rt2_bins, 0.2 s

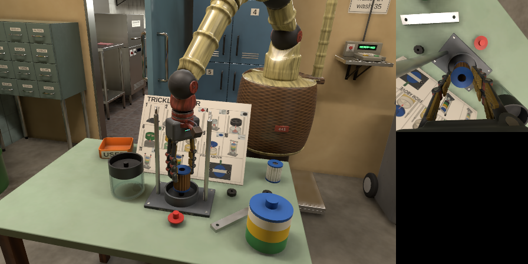R 589 -403 112, -1 0 -100, 60 -80 -1, 53. Camera 1337 -331 572, -92 -3 -40, -5 100 4

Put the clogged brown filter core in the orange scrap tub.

0 128 128 153 128 128 128 176
